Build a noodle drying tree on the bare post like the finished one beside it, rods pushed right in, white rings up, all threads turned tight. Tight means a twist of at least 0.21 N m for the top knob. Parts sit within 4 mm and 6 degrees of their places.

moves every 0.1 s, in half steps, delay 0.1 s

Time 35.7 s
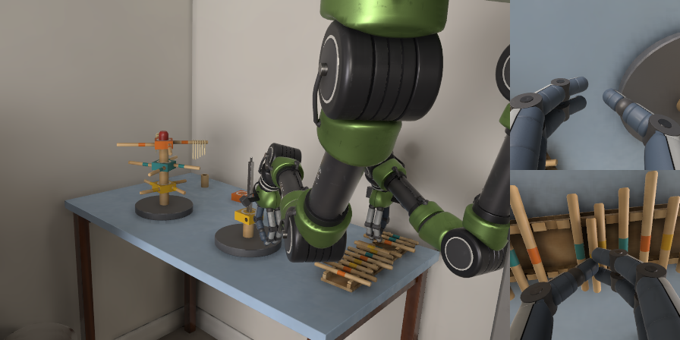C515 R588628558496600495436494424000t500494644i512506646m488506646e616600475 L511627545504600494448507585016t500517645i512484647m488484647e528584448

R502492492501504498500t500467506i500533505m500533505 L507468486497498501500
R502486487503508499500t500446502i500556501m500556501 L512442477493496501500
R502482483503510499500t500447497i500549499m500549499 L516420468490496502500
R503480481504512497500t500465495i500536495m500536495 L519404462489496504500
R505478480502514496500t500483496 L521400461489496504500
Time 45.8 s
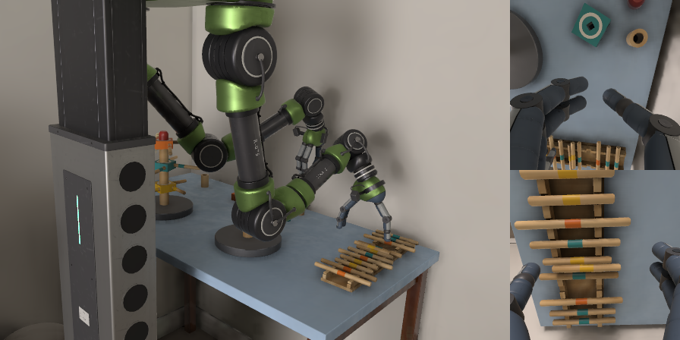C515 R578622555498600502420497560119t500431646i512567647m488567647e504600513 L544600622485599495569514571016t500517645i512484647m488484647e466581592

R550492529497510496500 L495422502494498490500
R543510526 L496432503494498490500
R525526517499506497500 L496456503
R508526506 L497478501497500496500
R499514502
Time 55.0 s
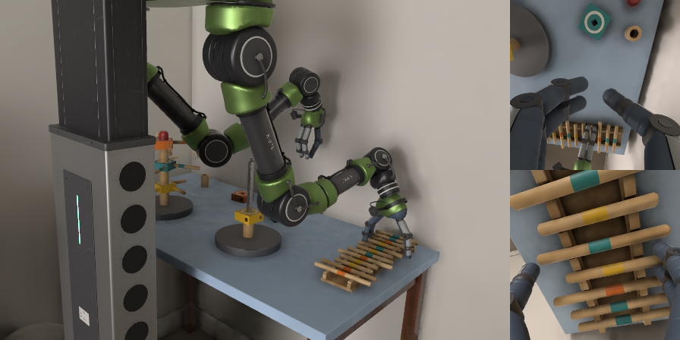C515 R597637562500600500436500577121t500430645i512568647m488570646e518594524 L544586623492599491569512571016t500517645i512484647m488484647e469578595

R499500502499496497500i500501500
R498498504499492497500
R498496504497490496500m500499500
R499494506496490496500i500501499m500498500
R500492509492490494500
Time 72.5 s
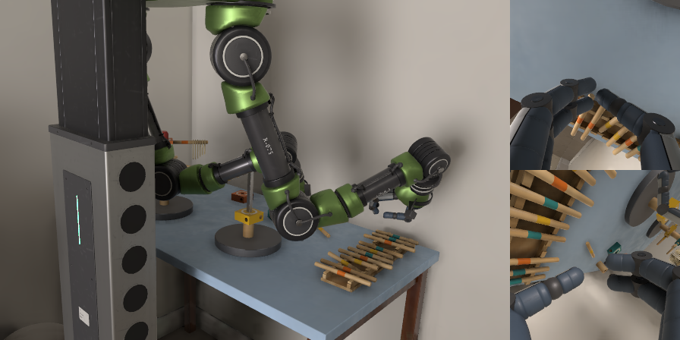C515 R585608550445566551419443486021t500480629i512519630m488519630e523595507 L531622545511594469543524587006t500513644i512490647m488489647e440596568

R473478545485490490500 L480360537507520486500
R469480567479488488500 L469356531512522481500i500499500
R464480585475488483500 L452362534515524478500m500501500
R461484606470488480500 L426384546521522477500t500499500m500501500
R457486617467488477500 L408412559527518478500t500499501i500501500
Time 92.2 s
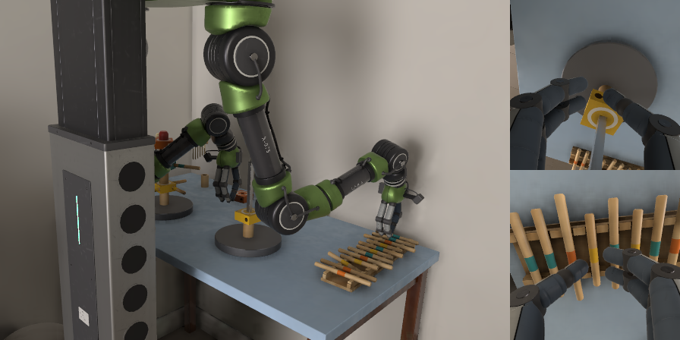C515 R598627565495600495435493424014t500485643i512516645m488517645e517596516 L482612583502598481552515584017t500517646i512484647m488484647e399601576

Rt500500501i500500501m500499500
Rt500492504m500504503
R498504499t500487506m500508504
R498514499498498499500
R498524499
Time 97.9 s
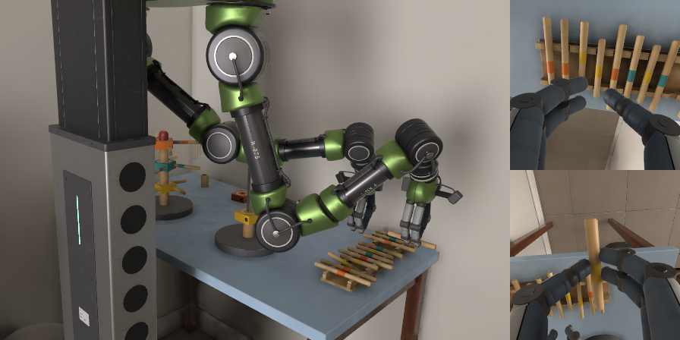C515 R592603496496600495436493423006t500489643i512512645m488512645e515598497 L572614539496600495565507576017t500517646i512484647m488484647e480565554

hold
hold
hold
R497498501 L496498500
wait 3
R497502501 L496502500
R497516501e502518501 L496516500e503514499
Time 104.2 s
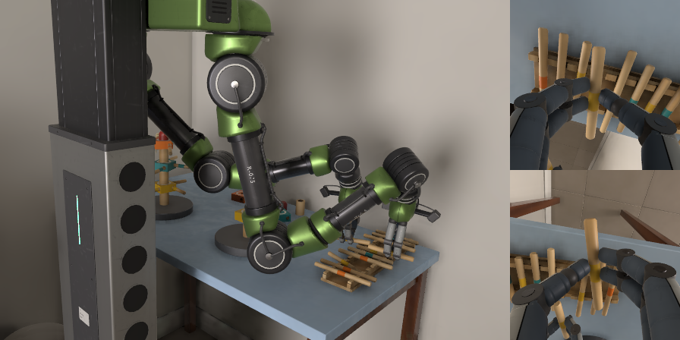C515 R586619513495600504455502411007t500487645i512511645m488511645e510613500 L565624544500599486554512584007t500512644i512487646m488488646e474586559

hold
hold
hold
R496490498e500492500 L497490501e503490499
R496478498e500480500 L497478501m500508497e503478499
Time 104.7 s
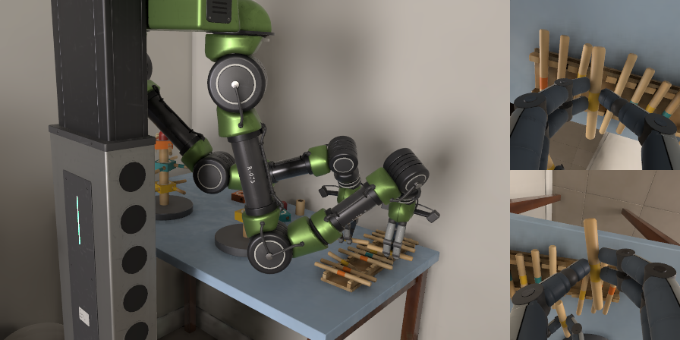C515 R586619514494600505456502410007t500487645i512511645m488511645e510613500 L564624544500599486553512584007t500512644i512487646m488488646e474587559

R498462499e500464500 L498462499e503462499
R497448501e502454501 L498448499e503450499
R497436501e507448499 L498436499e505444498
R497438501e504448500 L497438501e503444499
R498440499e504448500 L497440501e503446499
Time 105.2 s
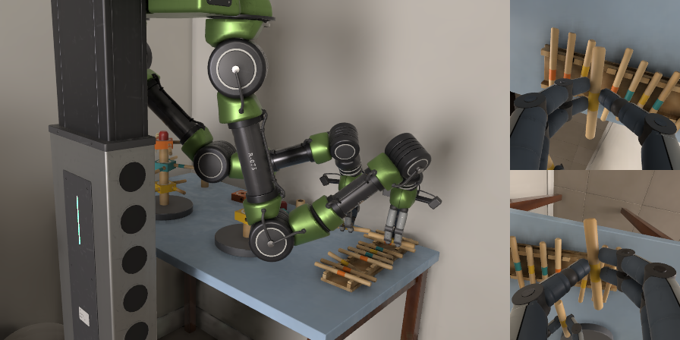C515 R586610514495600505456502410007t500487645i512511645m488511645e511605500 L564614544500599486553512584007t500512644i512487646m488487646e474579559

R498444499e503448499 L497446501e503446499
R498446499e500448500 L496446498e503446499
R496448500e498448499 L496448498e503446499
R496446500e500448500 L496446500e503446499
R496448500e498448499 L497448501e502446501
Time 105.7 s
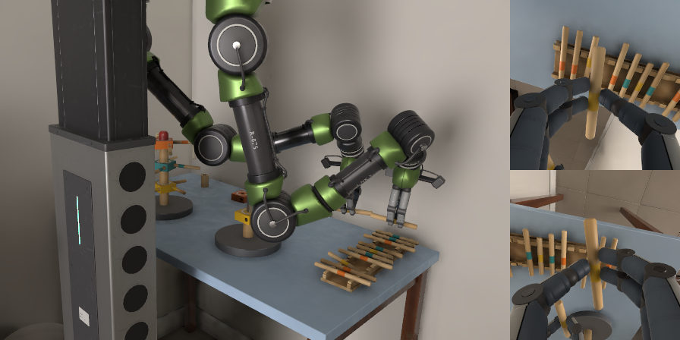C515 R586598514495600505456502410007t500487645i512511645m488511645e511594500 L564602544500599486553512584007t500512644i512487646m488487646e474568559

R498448499e500448500 L497448501e503446499
R498448499e500448500 L497448501e503446499
R498448499e500448500 L497450501e503446499
R497456501e494450499 L498456499e500448500
R497470501e493462501 L496470498e500460500
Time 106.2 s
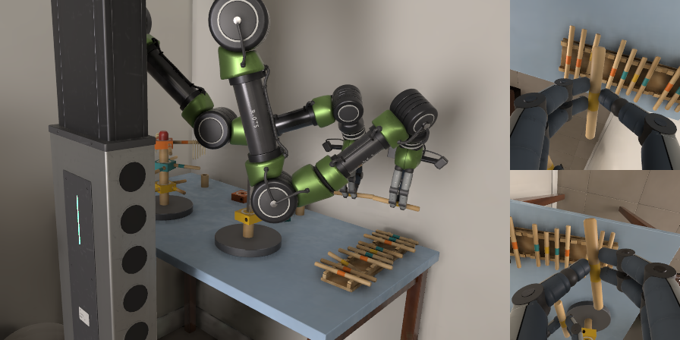C515 R586587514495600505456502410007t500487645i512511645m488511645e511582500 L565591544500599486553512584007t500512644i512487646m488487646e474556559

L496486500
L496496500
hold
hold
R490500520504492500500 L482502509496490500500
R483504543509482500500 L463508520489480499500
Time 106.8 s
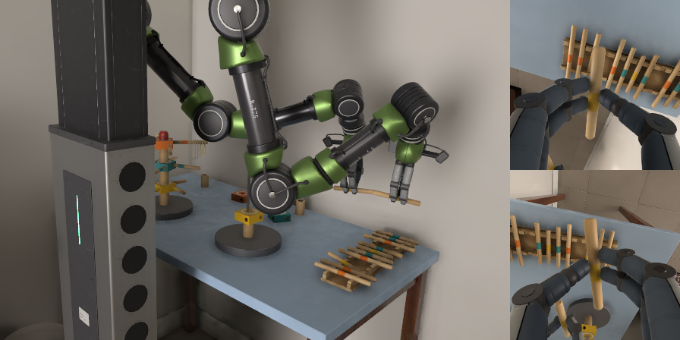C515 R586585514494600505456502410007t500487645i512511645m488511645e510578500 L565589544500599486553512584007t500512644i512487646m488487646e474552559

R472510569514470503500 L442522536479468501500
R465514588518462504500i500494498m500493497 L426534546473458505500
R455518600520456505500 L415548545470450507500
R448522606521452506500 L409560535469444509500
R436526607524448505500 L402568514470442507500
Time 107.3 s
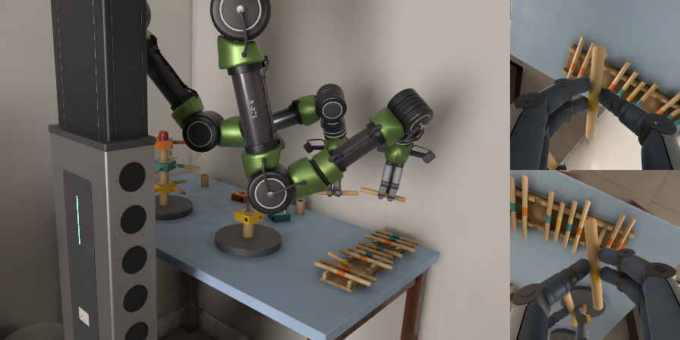C515 R581587529490599513477510403007t500487645i512512646m488511645e508578502 L553595551504596472531526592007t500512644i512487646m488487646e464561566

R426530608524446505500 L397572491473442505500
R415534608524448505500 L394568474478444500500
R410536605523452503500 L395560464483448498500
R405538602521456502500 L395548459486452497500
R403538601520460501500 L397538460487456496500
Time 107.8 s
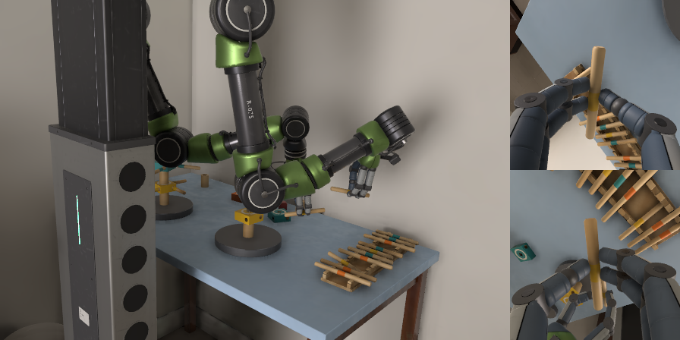C515 R565594553479595523514527405007t500487645i512512646m488511645e501579504 L532610549518589458490544589007t500512644i512487646m488487646e441574571

R404540600520464501500 L398528467488460496500
R402542599520466501500 L398520476488464496500
R400542598519468498500 L394512492486466497500
R396542596519468498500 L391508508485466499500
R397540594519468498500 L387504529482466500500
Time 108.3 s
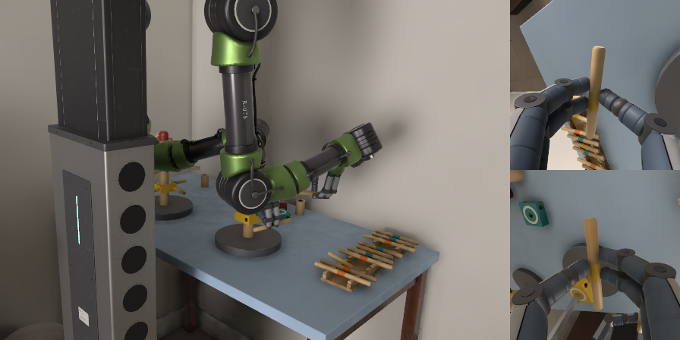C515 R544603575472591530540539417007t500487645i512512646m488511645e493580504 L510616542533584458466553578007t500512644i512487646m488487646e416580575

R398540592519468498500 L385500543481468502500
R401542587519470498500 L391498553481470502500
R406542576517474497500 L404496553481472502500
R420538554513480497500 L434502543486478502500
R437532531510488498500 L465506530491484500500
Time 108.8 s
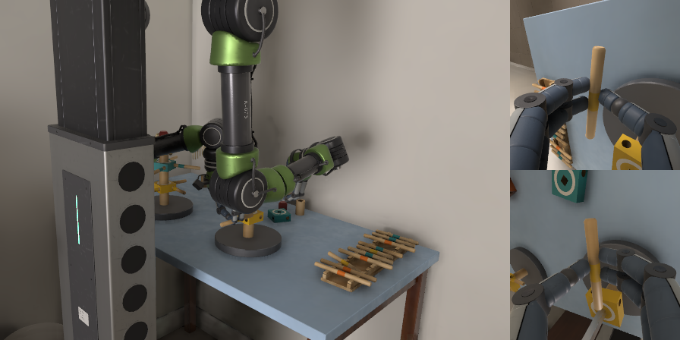C515 R522613595466588534558548434007t500487645i512512646m488511645e491580503 L486616551543579456449562559007t500512644i512487646m488487646e388578580

R462522513 L488508514496492500500
hold
R496502500
hold
hold
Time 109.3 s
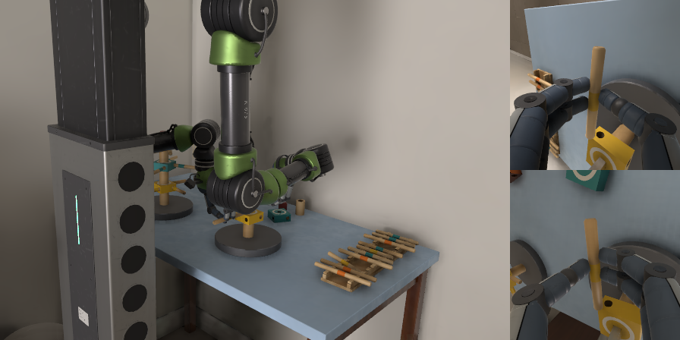C515 R514617599464587535562550439007t500487645i512512646m488511645e490580502 L482617555546577455445564553007t500512644i512487646m488487646e381576580

hold
hold
L499500497t500490496m500507498
hold
hold
R497506496t500514493i500489495m500489495 L502506501t500485493i500513494m500513495
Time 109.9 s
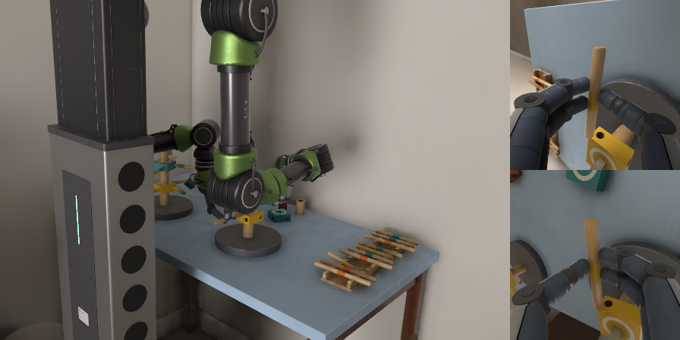C515 R514617599464586536562550439007t500487645i512512646m488511645e490580502 L482617555546577455445564553007t500511644i512487647m488487647e382576580

R496512496501498498500t500519490i500485493m500486493 L501514503500502500500t500481490i500517492m500517493
R496520494m500485493 L502520505
R496522491t500519491i500484493m500484493 L504524506500502500500t500480490i500518492
R494522490503500499500 L505522507500502500500m500517493
R492518489 L505520507m500517492
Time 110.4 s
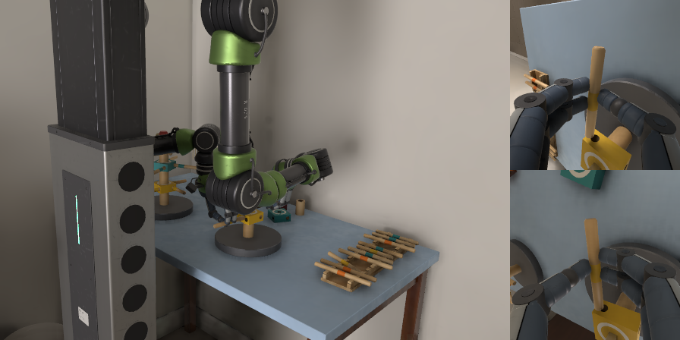C515 R514621598465587536563550440006t500488644i512511645m488511645e489580502 L483621556546577455445564553006t500510644i512488646m488487647e382576579

R492512489 L505512507500502500500
R493504492501500498500 L505506507
R495500493 L504500504
R494498495 L504498504
R492500494 L503500504500498500500
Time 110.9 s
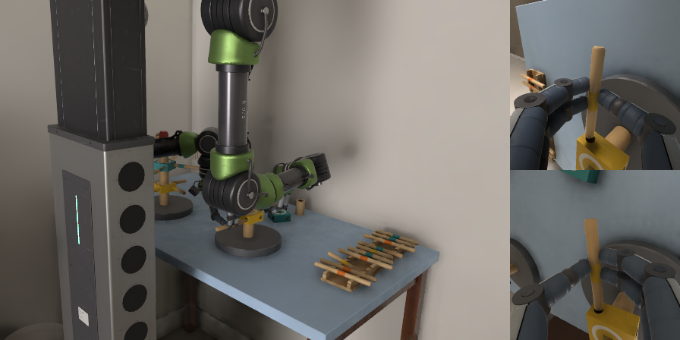C515 R512623597465586537563550441006t500488644i512511645m488511645e488580500 L485623558545577454446564554006t500510644i512488646m488487647e383577578

R492500494500498500500 L505500503500496500500
R489500495500494500500 L508500502500494500500
R488498496500490500500 L511498501500490500500
R486498497500488500500 L513498502500488500500
R484498496500488500500 L513500502500488500500
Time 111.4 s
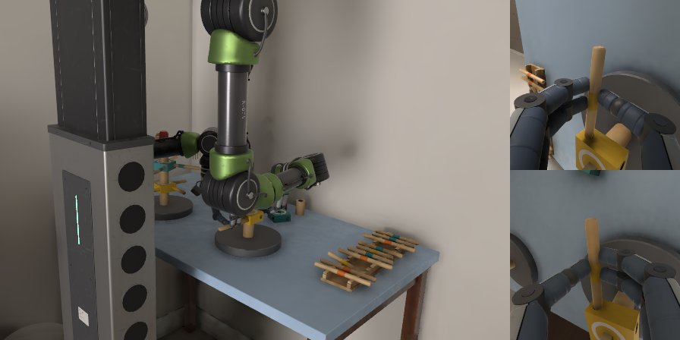C515 R510623596464586535565550443006t500488644i512511645m488511645e487580499 L486623559547577456443564551006t500510644i512488646m488487647e384577578

R486500493499490502500 L513500504500490500500
R485500490499492502500 L513500506
R487500489 L508498506
hold
L503498504
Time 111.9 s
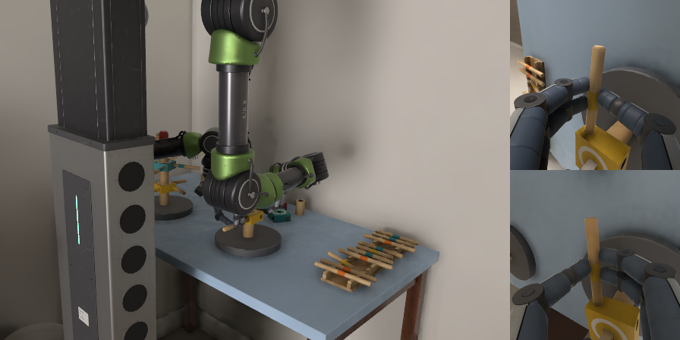C515 R508623596462586533568550447006t500488644i512511645m488511645e488580500 L488623559548577458440564548006t500510644i512488646m488487647e386577578

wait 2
R496500496t500524487i500480490m500480491 L502498501t500476486i500523489m500522490
R498500499t500519491i500484493m500484493 L501498498t500481490i500518492m500518493
Rt500507497i500494498m500495498 Lt500493497i500506498m500506498
R498500499t500499500i500501500m500501500 Lt500501500i500499500m500499500
Rt500498500i500502500m500502500 L500500500t500502500i500498500m500498500
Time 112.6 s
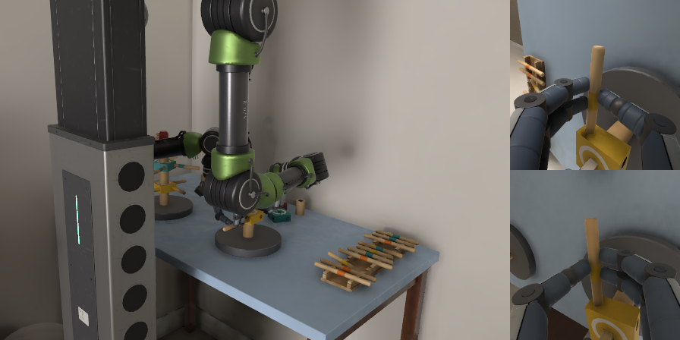C515 R508623596462586533568550447007t500488644i512512646m488511646e488580500 L488623559549577458440564548007t500511644i512487647m488487647e386577578

Rt500497500i500503500m500503500 Lt500503500i500497500m500497500
Rt500496500i500504500m500504500 L498500499t500504500i500496500m500496500
Lt500507501i500495500m500494500
Ri500503500m500503500 Lm500496500
Rt500497500i500503500m500503500
Rt500497501m500503501 Lt500502501
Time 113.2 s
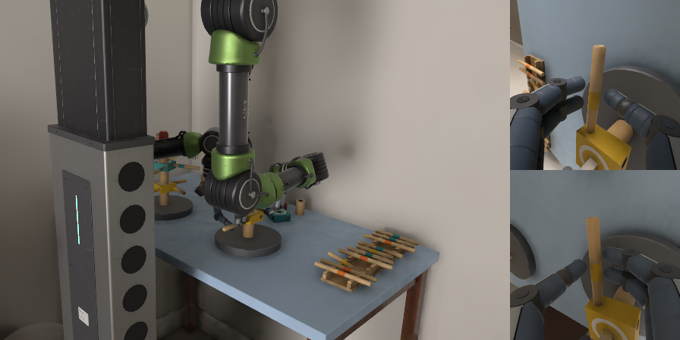C515 R508623596462586533568550447018t500482644i512518646m488517646e488580500 L488623560549577458441564548022t500519645i512481647m488480647e386577578

R502500501i500502501 L497500496
R510500512t500498501 L489500486500498500500
R521500526500498500500m500501500 L478500473501496498500t500501500
R531500537497496501500 L467502459503494499500
R538502546497494501500 L460502451503492499500
R544506542497494501500 L464496446500494500500
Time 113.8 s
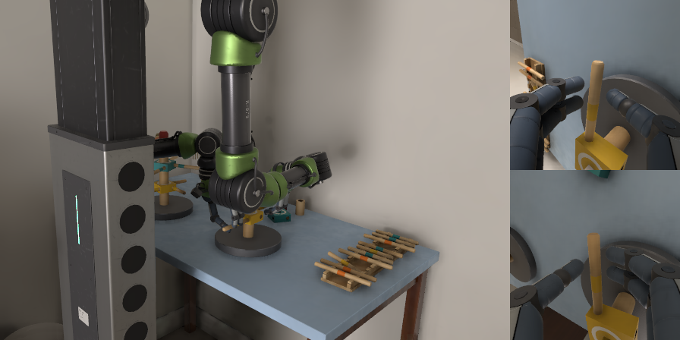C515 R511623599461586532569550448023t500479645i512520647m488519647e492580505 L486623556550577460440564548024t500521646i512480647m488480647e383576580

R546510534497496501500 L476490446500494500500
R541514516 L492484454
R531514500 L503482466
R519510494 L505486480
hold
